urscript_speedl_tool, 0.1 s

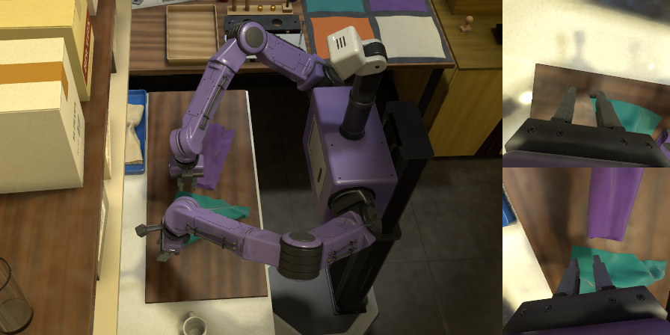R -103 1479 1000, -1 100 1, 100 1 9, 27. L -156 1467 778, -31 95 4, -6 -6 100, 38. Base. Camera 1540, 5 81 59, 100 -6 0

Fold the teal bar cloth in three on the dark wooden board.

speedl(in_tool([0.001, -0.024, 0.052, -0.03, -0.01, 0.67]), a=5) # right
rq_move(182) # right
speedl(in_tool([-0.029, 0.042, 0.040, 0.14, -0.25, -0.33]), a=5) # left
rq_move(153) # left
set_base([0.000, 0.000, 0.00])
